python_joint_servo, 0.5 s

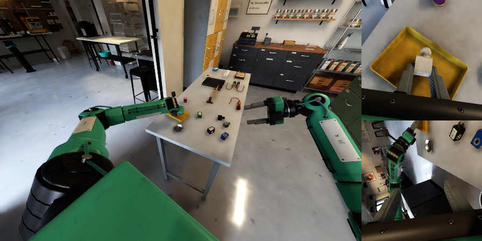R joints 64 14 -44 73 -72 84 32, 648 51 1084, -28 85 -44, 13 -42 -90, 75. L joints 48 63 -58 99 35 -65 -115, 678 482 885, 60 27 -75, 41 -91 0, 26. Torso joints 632. Camera 124 51 1430, 60 44 -66, 59 -81 0
right.servo_j([1.119, 0.240, -0.767, 1.270, -1.256, 1.466, 0.554])
right.gripper.move(0.075)
left.servo_j([0.846, 1.105, -1.008, 1.731, 0.615, -1.139, -2.014])
left.gripper.move(0.026)
torso.move(0.632)

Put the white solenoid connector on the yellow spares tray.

left.servo_j([0.832, 1.097, -1.014, 1.717, 0.598, -1.119, -2.005])
left.gripper.move(0.000)
